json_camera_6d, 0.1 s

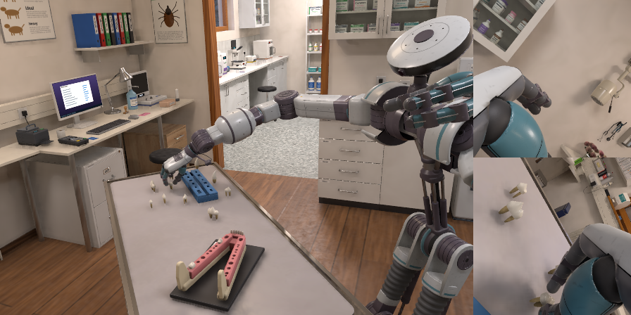R -301 111 1821, -26 72 64, -89 8 -46, 8, tips 22 38 154, 24 78 155, 8 54 92. L 256 -77 605, -96 21 19, 16 -17 97, 119, tips 21 14 152, 30 -130 154, 6 -130 154. Base. Camera 740, -5 -94 -33
{"right": {"position": [-0.301, 0.111, 1.821], "rotation": [0.381, 0.690, -0.616, -0.886, 0.083, -0.456], "gripper": 0.008, "thumb": [0.022, 0.038, 0.154], "index": [0.024, 0.078, 0.155], "middle": [0.008, 0.054, 0.092]}, "left": {"position": [0.256, -0.077, 0.605], "rotation": [-0.238, -0.963, -0.129, 0.156, -0.169, 0.973], "gripper": 0.119, "thumb": [0.021, 0.014, 0.152], "index": [0.030, -0.130, 0.154], "middle": [0.006, -0.130, 0.154]}, "base": [0.000, 0.000, 0.000]}

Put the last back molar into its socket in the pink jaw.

{"right": {"position": [-0.301, 0.113, 1.822], "rotation": [0.381, 0.690, -0.616, -0.887, 0.083, -0.455], "gripper": 0.000, "thumb": [0.022, 0.043, 0.154], "index": [0.025, 0.072, 0.155], "middle": [0.008, 0.054, 0.092]}, "left": {"position": [0.256, -0.077, 0.605], "rotation": [-0.238, -0.963, -0.129, 0.155, -0.168, 0.973], "gripper": 0.119, "thumb": [0.021, 0.013, 0.152], "index": [0.030, -0.130, 0.154], "middle": [0.006, -0.130, 0.154]}, "base": [0.000, 0.000, 0.000]}
